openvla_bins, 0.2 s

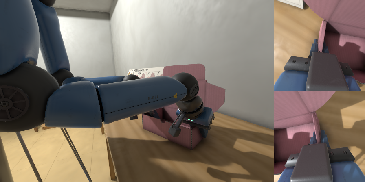R 229 145 436, 49 70 52, 67 9 -74, 14. L 87 130 590, 48 70 52, 67 8 -74, 14. Base. Camera 264, -7 -98 -18

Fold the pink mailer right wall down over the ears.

128 133 129 128 128 128 32 128 128 128 128 128 128 34 128 128 128
